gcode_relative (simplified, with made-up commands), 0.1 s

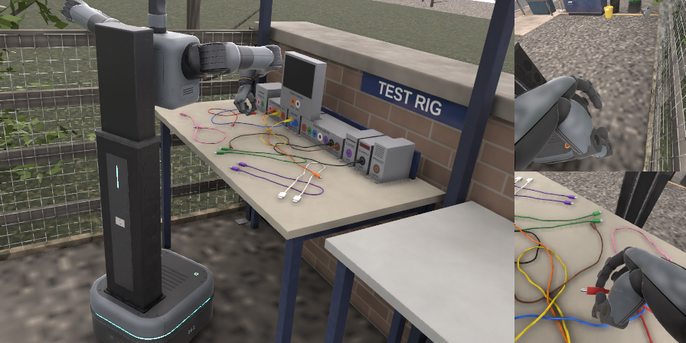R 516 -125 914, 14 -45 -88, -96 15 -23, 0, tips 17 33 108, 25 55 109, 6 45 64, -14 42 57. L 281 438 992, 5 47 -88, 97 18 15, 18, tips 17 -22 108, 26 -71 109, 6 -44 74, -13 -41 66. Base. Camera -1252 -1207 1568, 79 46 -41, 53 -85 7

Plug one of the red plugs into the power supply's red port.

T1 G91 G1 X10.4 Y-3.4 Z7.2 A0.1 B-1.1 C5.5 S0.0
T2 G91 G1 X0.0 Y0.0 Z0.0 A0.0 B0.0 C0.0 S18.4
